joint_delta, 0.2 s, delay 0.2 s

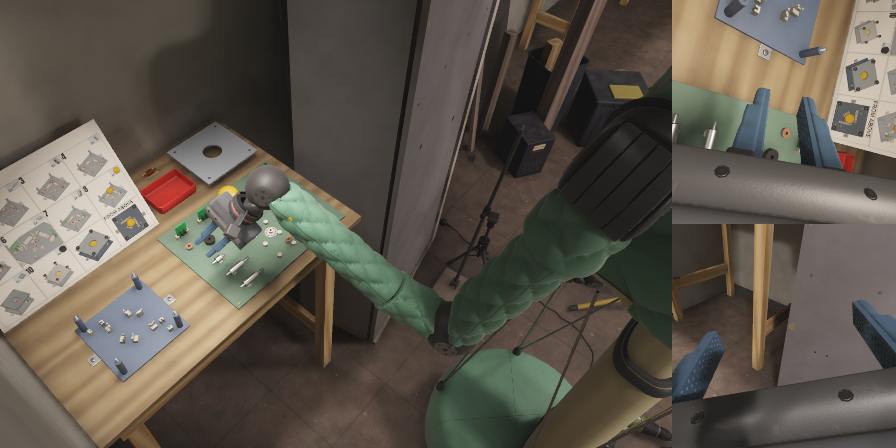R joints -44 21 -20 101 164 -29 -7, 243 -120 693, 80 58 -14, 59 -73 34, 110. L joints 10 4 23 115 -24 -89 -104, 663 585 1026, 35 59 -73, 85 12 51, 25. Torso joints 891. Base. Camera -17 894 1983, 44 -45 -78, -69 -72 3

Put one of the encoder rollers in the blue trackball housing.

R500500500500500499500500 L504501500495512475478500
